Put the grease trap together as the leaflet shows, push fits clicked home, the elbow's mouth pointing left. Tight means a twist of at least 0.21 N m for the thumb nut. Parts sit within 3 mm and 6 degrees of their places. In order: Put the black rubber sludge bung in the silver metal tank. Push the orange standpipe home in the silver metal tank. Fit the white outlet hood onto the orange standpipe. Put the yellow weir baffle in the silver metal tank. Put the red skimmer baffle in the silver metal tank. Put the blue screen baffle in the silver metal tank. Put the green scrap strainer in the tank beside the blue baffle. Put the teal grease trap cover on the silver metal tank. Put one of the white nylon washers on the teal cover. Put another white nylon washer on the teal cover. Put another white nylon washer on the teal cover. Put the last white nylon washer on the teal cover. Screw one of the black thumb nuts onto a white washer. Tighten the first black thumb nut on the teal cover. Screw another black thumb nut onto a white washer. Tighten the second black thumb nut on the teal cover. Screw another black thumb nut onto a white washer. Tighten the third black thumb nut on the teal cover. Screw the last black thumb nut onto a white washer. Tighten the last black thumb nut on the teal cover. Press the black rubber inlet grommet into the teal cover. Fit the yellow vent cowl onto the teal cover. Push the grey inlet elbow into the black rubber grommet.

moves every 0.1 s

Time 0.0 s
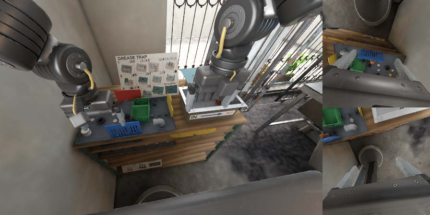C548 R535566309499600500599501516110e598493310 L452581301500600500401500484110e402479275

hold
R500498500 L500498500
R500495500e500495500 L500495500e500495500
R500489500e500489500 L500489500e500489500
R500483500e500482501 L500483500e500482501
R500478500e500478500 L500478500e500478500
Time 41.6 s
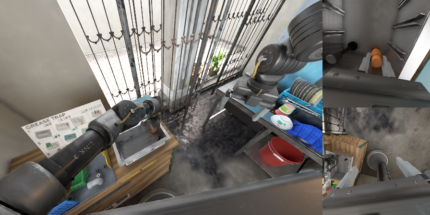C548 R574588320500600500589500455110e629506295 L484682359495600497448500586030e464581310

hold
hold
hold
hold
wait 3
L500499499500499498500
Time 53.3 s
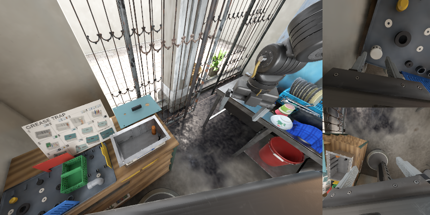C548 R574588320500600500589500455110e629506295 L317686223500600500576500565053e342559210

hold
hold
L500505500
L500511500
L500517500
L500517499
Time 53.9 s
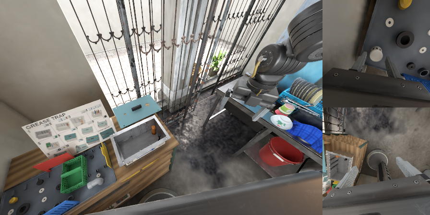C548 R574588320500600500589500455110e629506295 L317690223500600500576500565053e341561213

L499515500
L500511499
L500507500e501507503
hold
hold
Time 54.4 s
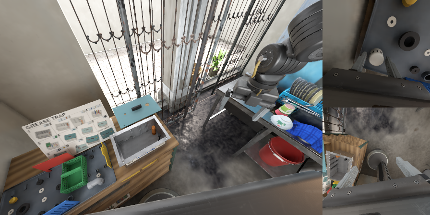C548 R574588320500600500589500455110e629506295 L317694223500600500576500565053e341566217

L500499500500500500460
L500500500500500500460
L500500500500500500460
L500500500500500500460
L500500500500500500490
L500500500500500500490
L500499500500500500490
hold
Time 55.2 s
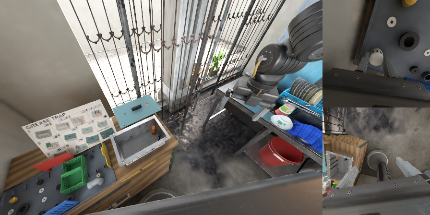C548 R574588320500600500589500455110e629506295 L317694223500600500576500565037e341565217

hold
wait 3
L501491500
L502480501500499500500
L508465506500497500500
L517457513500496500500
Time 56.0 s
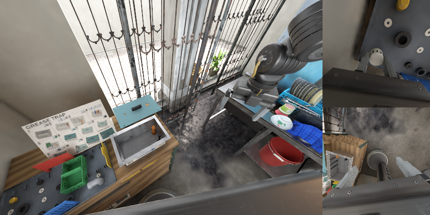C548 R574588320500600500589500455110e630506295 L319685224500600500574500567037e342560211

Re501500500 L529459522500494500500e504472473
L538468530500491499500e503482484
L544479535499490499500
L546485539499489499500
L548487539500489499500
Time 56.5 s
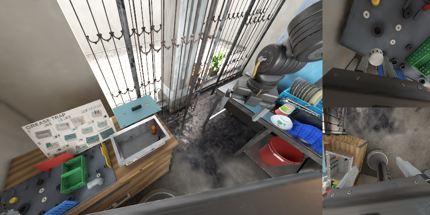C548 R574588320500600500589500455110e629506295 L337672240500600500563500578037e342552204

L548488538500489500500
L548488538500489500500
L548488538500489500500
L548489538500488499500
L548489539500488499500
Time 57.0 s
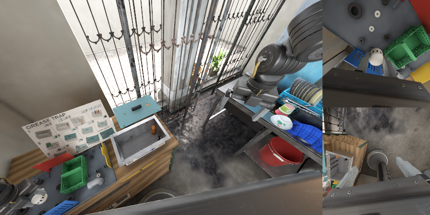C548 R574588320500600500589500455110e629506295 L360667258500600500547500588037e341557213

L548490539500488500500
L547490538500489500500
L548490538500489500500e504518555
L549490538499489499500e508515562
L549491539499488500500e512513567
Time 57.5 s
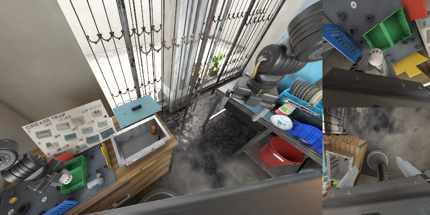C548 R574588320500600500589500455110e629506295 L383662277500600500530500595037e342565237

L548492539500488500500e518512567
L548492538500488500500e523506568
L548492538500489500500e528495571
L549492538500489500500e533487572
L548493538500489500500e538487567
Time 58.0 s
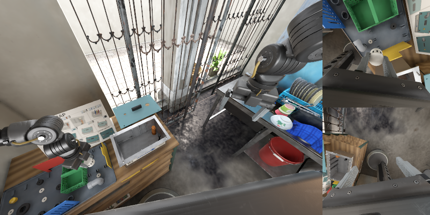C548 R574588320500600500589500455110e629506295 L406658296500600500511500599037e353566271

L549493538500488499500e542486561
L548494538500488499500e544489554
L548494538500488500500e545491549
L548495538500489500500
L548495538500489500500
